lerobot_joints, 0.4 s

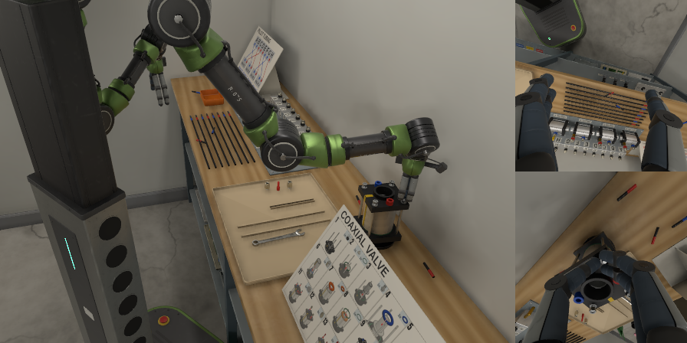R joints 47 28 70 36 -82 114, 522 -604 1046, -2 0 -100, -95 -32 2, 0, tips 0 -9 145, 12 6 145, -12 6 146. L joints 7 -6 131 -34 -99 -135, 413 320 1136, 0 0 -100, 42 91 0, 126, tips 0 75 145, 12 -74 147, -12 -74 147. Torso joints 830. Base. Camera -518 -900 1780, 65 52 -55, 63 -78 1
{"right_j1.pos": 47.0, "right_j2.pos": 27.9, "right_j3.pos": 70.5, "right_j4.pos": 35.5, "right_j5.pos": -81.7, "right_j6.pos": 114.5, "right_grip.pos": 0, "right_thumb_x.pos": 0.0, "right_thumb_y.pos": -9.5, "right_thumb_z.pos": 145.0, "right_index_x.pos": 11.5, "right_index_y.pos": 6.2, "right_index_z.pos": 145.4, "right_middle_x.pos": -11.5, "right_middle_y.pos": 5.9, "right_middle_z.pos": 145.6, "left_j1.pos": 6.8, "left_j2.pos": -5.7, "left_j3.pos": 130.5, "left_j4.pos": -33.6, "left_j5.pos": -99.1, "left_j6.pos": -134.9, "left_grip.pos": 100, "left_thumb_x.pos": 0.0, "left_thumb_y.pos": 75.2, "left_thumb_z.pos": 145.4, "left_index_x.pos": 11.5, "left_index_y.pos": -74.1, "left_index_z.pos": 146.5, "left_middle_x.pos": -11.5, "left_middle_y.pos": -74.1, "left_middle_z.pos": 146.5, "t1.pos": 829.8, "forward.pos": 0.0, "left.pos": 0.0, "turn_left.pos": 0.0}

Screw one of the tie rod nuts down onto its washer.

{"right_j1.pos": 45.7, "right_j2.pos": 24.7, "right_j3.pos": 76.8, "right_j4.pos": 28.7, "right_j5.pos": -73.5, "right_j6.pos": 132.6, "right_grip.pos": 4, "right_thumb_x.pos": 0.0, "right_thumb_y.pos": -9.7, "right_thumb_z.pos": 145.2, "right_index_x.pos": 11.5, "right_index_y.pos": 10.9, "right_index_z.pos": 149.4, "right_middle_x.pos": -11.5, "right_middle_y.pos": 15.5, "right_middle_z.pos": 149.3, "left_j1.pos": 6.7, "left_j2.pos": -5.6, "left_j3.pos": 130.5, "left_j4.pos": -33.6, "left_j5.pos": -99.2, "left_j6.pos": -134.9, "left_grip.pos": 100, "left_thumb_x.pos": 0.0, "left_thumb_y.pos": 75.2, "left_thumb_z.pos": 145.4, "left_index_x.pos": 11.5, "left_index_y.pos": -74.1, "left_index_z.pos": 146.5, "left_middle_x.pos": -11.5, "left_middle_y.pos": -74.1, "left_middle_z.pos": 146.5, "t1.pos": 829.5, "forward.pos": -0.1, "left.pos": -0.1, "turn_left.pos": 0.0}
